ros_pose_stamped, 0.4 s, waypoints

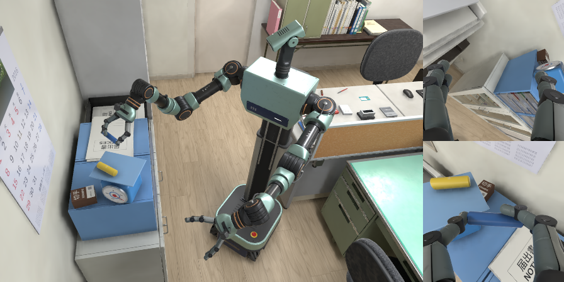R 736 -424 451, 81 -9 -58, -4 -100 9, 62, tips 0 -45 145, 12 18 143, -12 50 146. L 834 97 326, 60 -61 -53, -21 -75 63, 126, tips 0 75 145, 12 -74 147, -12 -74 147. Camera 1301 399 1390, -60 -36 -71, -56 83 6
right_pose: {position: {x: 0.7360, y: -0.4240, z: 0.4509}, orientation: {x: 0.890, y: 0.001, z: 0.454, w: 0.049}}
right_gripper: {position: 0.0618}
right_thumb: {thumb_x: 0.0000, thumb_y: -0.0451, thumb_z: 0.1453}
right_index: {index_x: 0.0115, index_y: 0.0177, index_z: 0.1431}
right_middle: {middle_x: -0.0115, middle_y: 0.0499, middle_z: 0.1464}
left_pose: {position: {x: 0.8342, y: 0.0969, z: 0.3263}, orientation: {x: 0.874, y: 0.017, z: 0.334, w: 0.353}}
left_gripper: {position: 0.1261}
left_thumb: {thumb_x: 0.0000, thumb_y: 0.0751, thumb_z: 0.1455}
left_index: {index_x: 0.0115, index_y: -0.0741, index_z: 0.1465}
left_middle: {middle_x: -0.0115, middle_y: -0.0741, middle_z: 0.1465}

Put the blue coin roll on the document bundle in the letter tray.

right_pose: {position: {x: 0.6373, y: -0.5518, z: 0.4212}, orientation: {x: 0.878, y: -0.190, z: 0.420, w: 0.130}}
right_gripper: {position: 0.0472}
right_thumb: {thumb_x: 0.0000, thumb_y: -0.0220, thumb_z: 0.1417}
right_index: {index_x: 0.0115, index_y: 0.0182, index_z: 0.1428}
right_middle: {middle_x: -0.0115, middle_y: 0.0155, middle_z: 0.1421}
left_pose: {position: {x: 0.8341, y: 0.0963, z: 0.3265}, orientation: {x: 0.874, y: 0.017, z: 0.334, w: 0.353}}
